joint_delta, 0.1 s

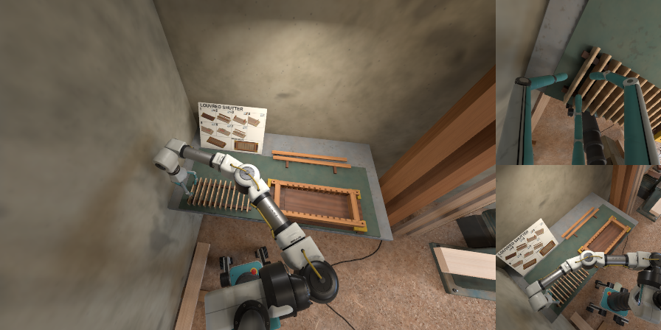R joints 94 -14 -89 44 -93 95 -12, 570 217 76, -3 -8 -100, -35 -93 9, 53, tips 0 -33 200, 29 17 199, -29 17 200. Torso joints 289. Base. Camera 120 -16 998, 49 -11 -86, -21 -98 0

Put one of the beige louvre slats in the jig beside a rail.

R494505497510498495506500t500500500i500500500m500500500 B500500500
